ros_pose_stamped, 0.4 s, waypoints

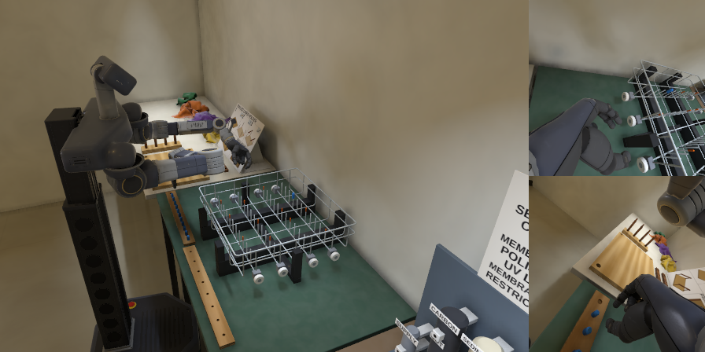R 212 281 89, -2 7 -100, -16 98 8, 10, tips 15 29 125, 15 65 126, 6 44 74, -10 40 66, -21 39 60. L 537 252 172, -16 -87 -47, -90 -6 43, 46, tips 14 -16 124, 23 -77 125, 6 -78 125, -10 -40 66, -22 -39 59. Base. Camera 264 -1349 986, 21 85 -48, 97 -23 0
right_pose: {position: {x: 0.2117, y: 0.2806, z: 0.0885}, orientation: {x: 0.083, y: -0.996, z: -0.038, w: 0.006}}
right_gripper: {position: 0.0103}
right_thumb: {thumb_x: 0.0151, thumb_y: 0.0292, thumb_z: 0.1247}
right_index: {index_x: 0.0150, index_y: 0.0653, index_z: 0.1259}
right_middle: {middle_x: 0.0058, middle_y: 0.0437, middle_z: 0.0743}
right_ring: {ring_x: -0.0097, ring_y: 0.0402, ring_z: 0.0661}
right_little: {little_x: -0.0212, little_y: 0.0394, little_z: 0.0596}
left_pose: {position: {x: 0.5367, y: 0.2516, z: 0.1719}, orientation: {x: 0.694, y: -0.501, z: 0.219, w: 0.467}}
left_gripper: {position: 0.0462}
left_thumb: {thumb_x: 0.0144, thumb_y: -0.0160, thumb_z: 0.1241}
left_index: {index_x: 0.0234, index_y: -0.0768, index_z: 0.1251}
left_middle: {middle_x: 0.0059, middle_y: -0.0776, middle_z: 0.1252}
left_ring: {ring_x: -0.0100, ring_y: -0.0404, ring_z: 0.0656}
left_little: {little_x: -0.0218, little_y: -0.0394, little_z: 0.0591}
base: {forward: 0.0000, left: 0.0000, turn_left: 0.000}

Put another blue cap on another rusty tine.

right_pose: {position: {x: 0.1974, y: 0.2890, z: 0.0432}, orientation: {x: 0.100, y: -0.994, z: -0.043, w: 0.006}}
right_gripper: {position: 0.0104}
right_thumb: {thumb_x: 0.0153, thumb_y: 0.0292, thumb_z: 0.1247}
right_index: {index_x: 0.0148, index_y: 0.0654, index_z: 0.1262}
right_middle: {middle_x: 0.0057, middle_y: 0.0437, middle_z: 0.0743}
right_ring: {ring_x: -0.0097, ring_y: 0.0402, ring_z: 0.0662}
right_little: {little_x: -0.0210, little_y: 0.0394, little_z: 0.0597}
left_pose: {position: {x: 0.5370, y: 0.2514, z: 0.1717}, orientation: {x: 0.695, y: -0.501, z: 0.219, w: 0.467}}
left_gripper: {position: 0.0461}
left_thumb: {thumb_x: 0.0145, thumb_y: -0.0157, thumb_z: 0.1241}
left_index: {index_x: 0.0234, index_y: -0.0769, index_z: 0.1251}
left_middle: {middle_x: 0.0059, middle_y: -0.0776, middle_z: 0.1251}
left_ring: {ring_x: -0.0100, ring_y: -0.0404, ring_z: 0.0658}
left_little: {little_x: -0.0216, little_y: -0.0394, little_z: 0.0591}
base: {forward: -0.0001, left: -0.0001, turn_left: -0.001}
